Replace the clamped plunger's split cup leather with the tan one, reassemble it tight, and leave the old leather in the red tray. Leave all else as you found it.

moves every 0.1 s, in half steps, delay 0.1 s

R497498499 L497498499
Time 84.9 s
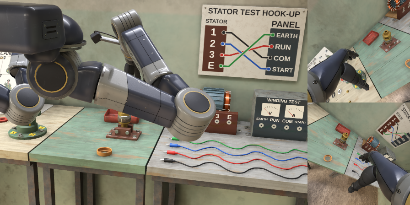C517 R487576522500600500530500595096t515488623i521606624m504606625r487607622l472604602e520566444 L416577572500600500470500405096t515512623i521394624m504394625r487393622l472396602e413579493

R497494499 L497494499
R496484498e500486500 L496484498e500486500
R496470498e499472498 L496472498e499472498
R498458497e500460500 L498460497e500460500
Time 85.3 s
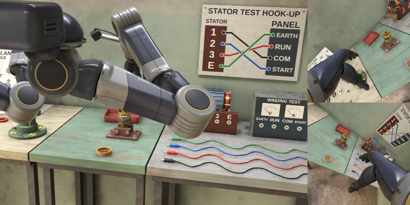C517 R487573522500600500530500595096t515488623i521606624m504606625r487607622l472604602e520565445 L416575572500600500470500405096t515512623i521394624m504394625r487393622l472396602e413577493

R498450497e502456503 L498450497e503454505
R497452499e500458504 L497452499e503456505
R497458499e499462503 L497460499e499460503
R497462499e500462500 L497462499e498462501
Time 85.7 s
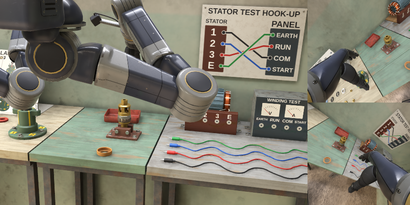C517 R487563522500600500530500595096t515488623i521606624m504606625r487607622l472604602e520555445 L416565572500600500470500405096t515512623i521394624m504394625r487393622l472396602e413568494

R497462499e500462500 L497460499e500462500
R496460498e500462500 L497460499e500462500
R496458498e500462500 L496460498e500460500
R497458499e500460500 L496460498e500460500
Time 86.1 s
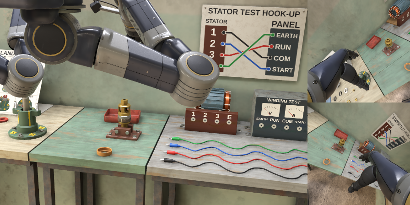C517 R487555522500600500530500595096t515488623i521606624m504606625r487607622l472604602e520547445 L416556572500600500470500405096t515512623i521394624m504394625r487393622l472396602e413559494

R497458499e500462500 L496460498e498460501
R496458498e500462500 L497460499e498460501
R496464498e498464497 L497464499e499464498
R499478498e497474495 L496476498e498474497
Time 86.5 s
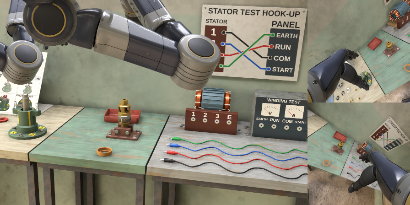C517 R487546522500600500530500595096t515488623i521606624m504606625r487607622l472604602e520537445 L416547572500600500470500405096t515512623i521394624m504394625r487393622l472396602e413550494

R499490498
L499498498
hold
hold
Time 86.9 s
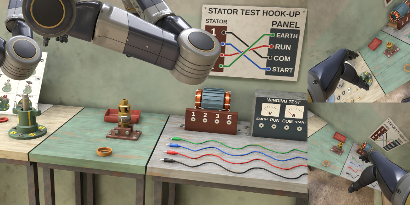C517 R487544522500600500530500595096t515488623i521606624m504606625r487607622l472604602e520534444 L416546572500600500470500405096t515512623i521394624m504394625r487393622l472396602e412547493

hold
R496498498 B501500500
B507499498
B516497494
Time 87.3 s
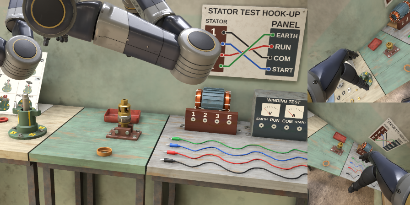C517 R487544522500600500530500595096t515488623i521606624m504606625r487607622l472604602e520534445 L416545572500600500470500405096t515512623i521394624m504394625r487393622l472396602e413547493

B527495490
B536493488
B544492486
B548491484
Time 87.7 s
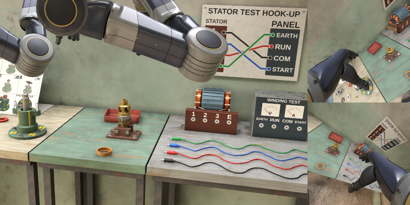C517 R498544533500600500534500594096t515488623i521606624m504606625r487607622l472604602e528534454 L429545585500600500466500406096t515512623i521394624m504394625r487393622l472396602e422547507

B550490482
B549490483
B546491484
B541493486
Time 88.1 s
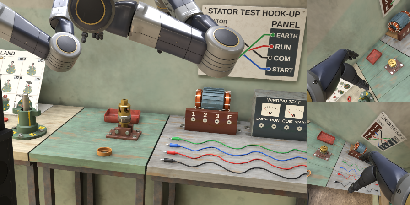C517 R512544545500600500538500593096t515488623i521606624m504606625r487607622l472604602e536534463 L445546601499600500462499407096t515512623i521394624m504394625r487393622l472396602e433547520

B533494489
B524496492
B513498495
hold
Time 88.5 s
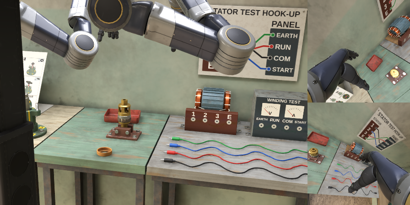C517 R522544554500600500541500591096t515488623i521606624m504606625r487607622l472604602e544534472 L457546611499600500459499409096t515512623i521394624m504394625r487393622l472396602e443547532

hold
hold
hold
hold
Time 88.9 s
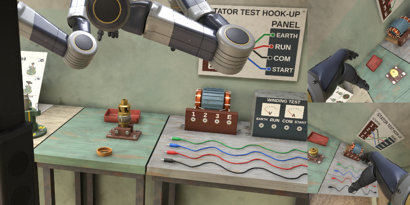C517 R521543552500600500541500591096t515488623i521606624m504606625r487607622l472604602e545534472 L456545610500600500459500409096t515512623i521394624m504394625r487393622l472396602e444547533

hold
hold
hold
hold
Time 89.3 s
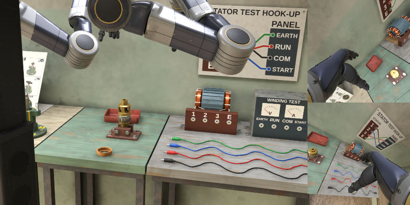C517 R521544553500600500541500591096t515488623i521606624m504606625r487607622l472604602e545534472 L457546611500600500459500409096t515512623i521394624m504394625r487393622l472396602e444547533

hold
hold
Ri501500500r500494501l500499500
Ri502500500m501500500r500467498l502482507
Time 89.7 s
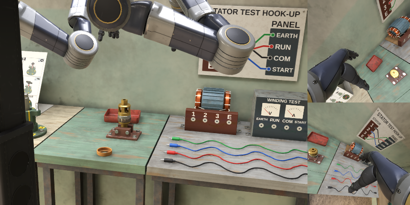C517 R521544553500600500541500591096t515488623i521606624m504606625r487607622l472604602e545534472 L457545611500600500459500409096t515512623i521394624m504394625r487393622l472396602e444547533

Rm502500500r502438474l505451500
Ri502500500m502500500r502444453l507437475
Rr503468451l505455455
Rl503483458
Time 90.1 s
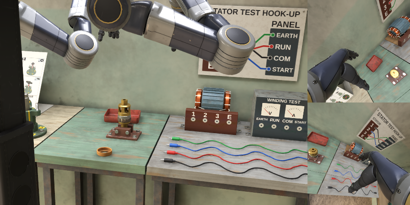C517 R521544553500600500541500591096t515488623i523605624m506606625r490542588l477545593e545534472 L457545611500600500459500409096t515512623i521394624m504394625r487393622l472396602e444547533

Rr500499490l500499479
Rl501500496
Rr501500498l501500498
Li501500500r500507501l500501501
Rr500500498 Li502500500m501500500r500533498l502518507
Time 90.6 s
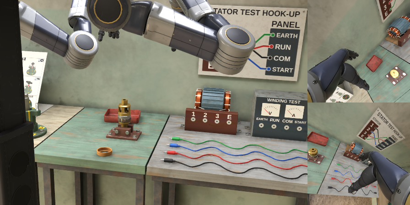C517 R521544553500600500541500591096t515488623i524605624m506606625r490540569l479538561e545534472 L457546611500600500459500409096t515512623i521394624m504394625r487393622l472396602e444547533

Rr500500498 Lm502500500r502562474l505549500
Li502500500r502556453l507563474
Lr503532451l505545454
Rr500501499 Ll503517458
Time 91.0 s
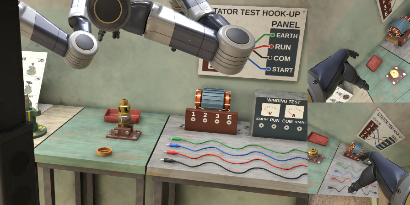C517 R521544553500600500541500591096t515488623i524605624m506606625r490540567l479539560e545534472 L457545611500600500459500409096t515512623i523395624m506394625r490458588l477455592e444547533

Lr500501491
Lr500500498l501500496
Re496514511 Lr501500498l501500498
Re488542530
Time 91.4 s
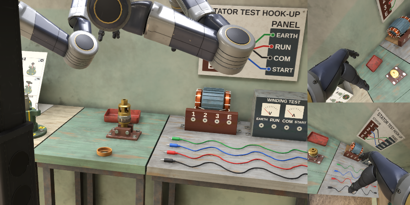C517 R521544553500600500541500591096t515488623i524605624m506606625r490540566l479539560e545534472 L457545611500600500459500409096t515512623i524395624m506394625r490461570l479462562e444547533

Re481560546 Lr500500498
Re476562553 Lr500500498l500499499
Re473556553
Re470550552
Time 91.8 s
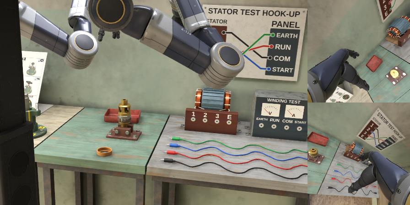C517 R521544553499600500541500591096t515488623i524605624m506606625r490540566l479539560e541546481 L457546611500600500459500409096t515512623i524395624m506394625r490460567l479461560e444547533

Re474536541 Lr500499499
hold
hold
R496500501t500501500i500499500m500499500 L496500498
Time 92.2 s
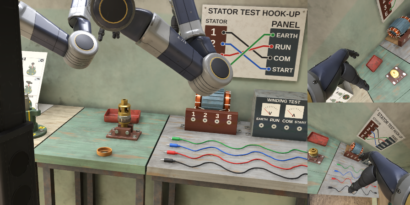C517 R521544553500600500541500591096t515488623i524605624m506606625r490540566l479539560e536553489 L457545611500600500459500409096t515512623i524395624m506394625r490460566l479461559e444547533

R486508508500508500500t500509501i500488501m500491500e504494502 L482508497500498500500
R472516520500516500500t500512501i500485501m500488500e511484507 L463520496500496500500
R457526529500526500500t500514501i500487500m500488500e515472519 L444532494500496500500
R446536538500534500500t500512500i500496500m500488500e515462534 L427540492500494500500
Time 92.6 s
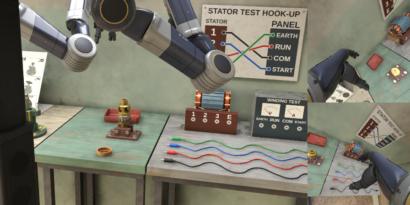C517 R518547556499600500549500587082t515498624i524592625m506597625r490540566l479539560e537552490 L452549610499600500461500408096t515512623i524395624m506394625r490460566l479461559e443549533

R438542547502538499500t500505500i500495500m500494500e512452557 L416548491500492500500
R433546551502542499500t500505500i500496500m500495500e503448580 L412552489500492500500
R433550554500546500500t500505500i500498500m500499500l500500499e494438597 L409554489500490500500
R431550555500546500500t501516499i499495500m500494499r500500498l500500498e483426606 L409554489500490500500
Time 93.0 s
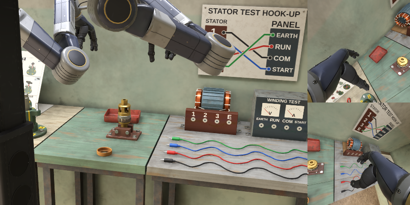C517 R504557567500600500573500569066t515506624i524586625m506588625r490540566l479539560e539542502 L434560608500600500466500406096t515512623i524395624m506394625r490460566l479461559e437559531

R432550552500546500500t500504500i500497500m500498500r499500500l500500499e464430608 L409554489500492500500
R433548551503546500500t500497500i500499500e447442604 L410552490500492500500
R435552550503542500500r500500501e439458593 L414550489500490500500
R439556546500540500500e430474582 L422546489500492500500
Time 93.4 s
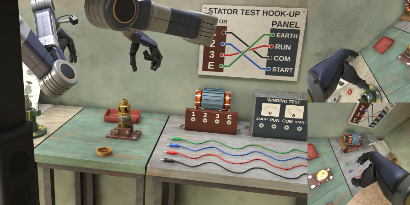C517 R490569579501600500592500540058t515511624i524584625m506585625r490540566l479539559e532527526 L414572606500600500473500404096t515512623i524395624m506394625r490460566l479461559e428569529

R449558539500534500500e435482565 L431540491500494500500
R458560531501528502500e442488549 L440534492500494500500
R466554525501524502500e447488540 L451530493498494501500
R471548521501520502500e451488534 L461524493
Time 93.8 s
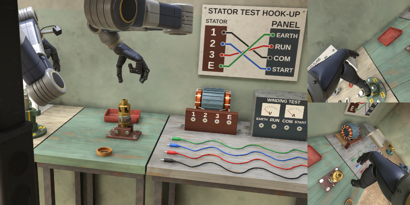C517 R479584589501600499599499513062t515508624i524585625m506586625r490540566l479539559e515522543 L398581605500600500478500402096t515512623i524395624m506394625r490460566l479461559e418576526

R477540519501516502500e457502527 L469518494500496500500
R480532516501512502500e465516518 L478512495
R485524510500510500500e472518513 L489506496
R489518506500508500500e481512508
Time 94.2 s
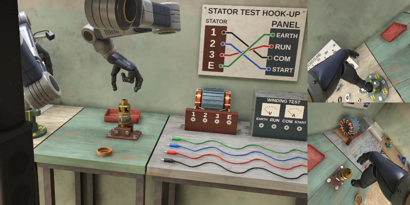C517 R474591592500600500600500504062t515508624i524585625m506586625r490540566l479539559e508523547 L393584604500600500480500402096t515512623i524395624m506394625r490460566l479461559e416577525

hold
R497502497 L500498497
hold
hold
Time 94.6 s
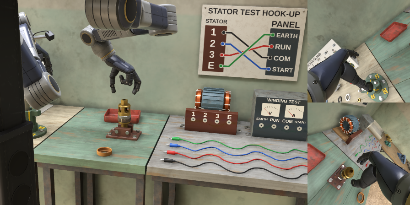C517 R473593593500600499600500501062t515508624i524585625m506586625r490540566l479539559e506524548 L393585604500600500480500402096t515512623i524395624m506394625r490460566l479461559e416578525

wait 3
R499496498
hold
hold
R500500497
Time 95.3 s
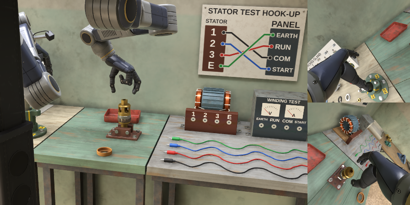C517 R473593593500600499600500501062t515508624i524585625m506586625r490540566l479539559e506524548 L393585604500600500480500402096t515512623i524395624m506394625r490460566l479461559e416578525

hold
R502506499502508499500
R501518502502522499500
R500528503500532500500
R501532504500536500500
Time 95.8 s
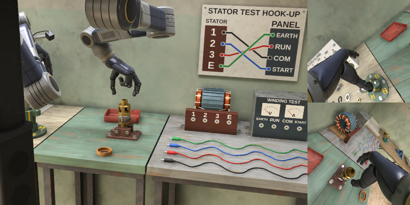C517 R474595594501600500599499490062t515508624i524585625m506586625r490540566l479539559e504526548 L393584604500600500480500402096t515512623i524395624m506394625r490460566l479461559e416578525

R501532504501536502500
R500534500501536502500
R502534499500536500500e471518505
R502532499502536499500
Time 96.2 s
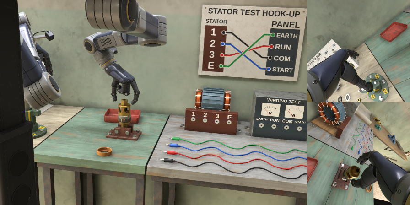C517 R474603594500600500593500462062t515508624i524585625m506586625r490540566l479539559e498533549 L393585604500600500480500402096t515512623i524395624m506394625r490460566l479461559e416578525

R499532498502536499500
R499534498500536500500
R500532497500534500500
R500526497501530502500
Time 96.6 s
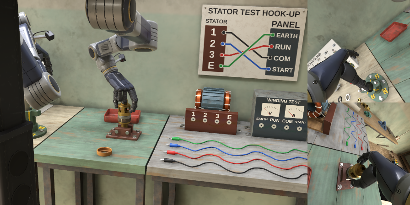C517 R474611595500600500579499438062t515508624i524585625m506586625r490540566l479539559e491537550 L393584604500600500480500402096t515512623i524395624m506394625r490460566l479461559e416578526

R500518497501520502500
hold
hold
R500498497500500500500
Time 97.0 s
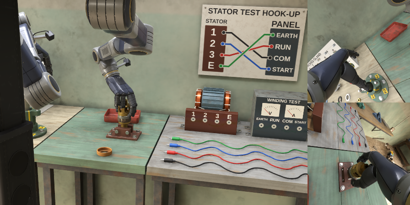C517 R474614595500600500571500429062t515508624i524585625m506586625r490540566l479539559e488540550 L393585604500600500480500402096t515512623i524395624m506394625r490460566l479461559e416578526

R500498497
hold
Rt500506500i500495500m500495500
hold
Ri500495500m500495500
Rt500504500i500495500m500495500
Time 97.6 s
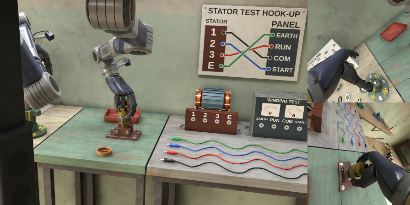C517 R474614595500600500570500429055t515512624i524581625m506582625r490540566l479539559e488540550 L393585604500600500480500402096t515512623i524395624m506394625r490460566l479461559e416578526

Rt500504500i500495500m500495500
Rt500504500i500495500m500495500
Rt500504500i500495500m500495500
Rt500499500i500495500m500495500
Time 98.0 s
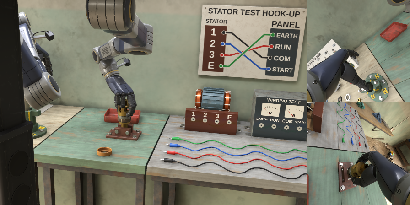C517 R474614595500600500570500429045t515516624i524576625m506576625r490540566l479539559e488540550 L393585604500600500480500402096t515512623i524395624m506394625r490460566l479461559e416578526

Rt500505499i500497499m500497499
Rt501521496i499491498m500491497r500500498l500501498
Rt503536489i498484496m500485494r500500497l501500497
Rt503539487i498482496m500482494
R500498497500492500500t503539486i498480495m500480493r500500497l501501497
R500498497500476500500r500500497l501501498
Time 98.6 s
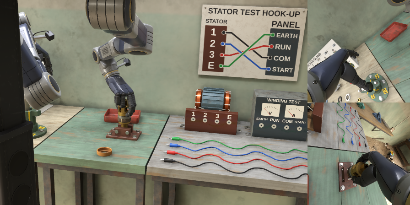C517 R474614595500600500570500429039t516520624i524573625m506574625r490540563l479539557e488540550 L393585604500600500480500402096t515512623i524395624m506394625r490460566l479461559e416578526

R500498497502458499500i498479495l500500498
R500498497502442499500m499480493r500500497l500500498e532486498
R500498497500424500500
R502498499500408500500
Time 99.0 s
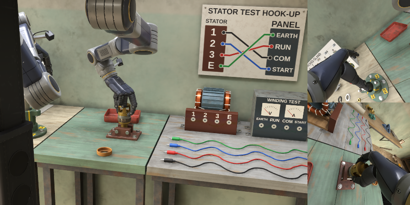C517 R474614595500600500588500453039t516520624i525573625m507574625r490540560l479539554e492538549 L393585604500600500480500402096t515512623i524395624m506394625r490460566l479461559e416578526

R502498499500400500500i497480494r500501498l500501498e560474485
R502498499500398500500e560464485
R502498499500396500500
R502498499500396500500t504539486r499501499l500501499e568456473 L500500497
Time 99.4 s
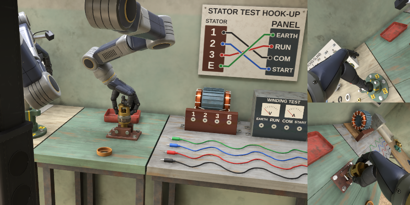C517 R474614595500600500597500526039t515519624i524572625m506574625r491541558l479541552e505532546 L393584604500600500480500402096t515512623i524395624m506394625r490460566l479461559e416577525

R502498499500398500500
R502498499500398500500e565448463 L500498497
R502500499500398500500r500501499e554448465
R502500499500398500500
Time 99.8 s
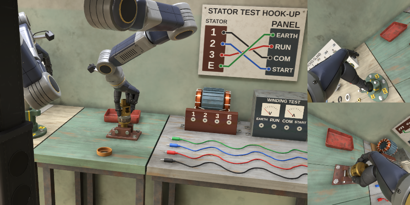C517 R474614595500600500548500588039t516519624i524572625m506573625r490542557l478541551e520522539 L393585604500600500480500402096t515512623i524395624m506394625r490460566l479461559e416578525

R502500499500398500500
R499500498501402502500e502434499
R500500500501414502500 Le503500503
R500500500500438500500
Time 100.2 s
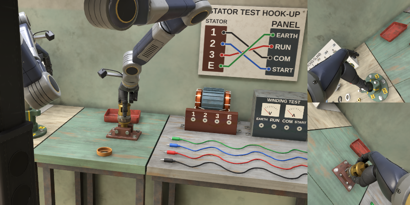C517 R474614594501600500473500596039t517520624i524573625m506574625r490542556l478541551e526509535 L393584604500600500480500402096t515512623i524395624m506394625r490460566l479461559e415577525

R500498500501458502500
R500498503501464502500e482488512
R500500500498464501500e491500508
R500500500500464500500
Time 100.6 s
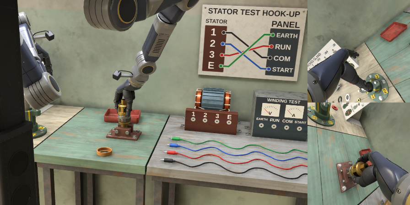C517 R474614594500600501435500576039t517520624i524573625m506573625r490542556l478541551e520501539 L393585604500600500480500402096t515512623i524395624m506394625r490460566l479461559e416578526

R498500501500444500500e496522508
R498498501500414500500e501542504
R497498500500400500500e501570507
R498500501500398500500e488588510
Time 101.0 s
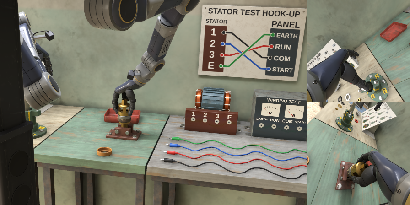C517 R474614594500600500409500542039t517519624i524573625m506573625r490542556l478541551e520506540 L393584604500600500480500402096t515512623i524395624m506394625r490460566l479461559e416578525

R498500501500396500500t501539486r500501500e464596522
R500500500500396500500
R500502500500398500500
R500502500500398500500
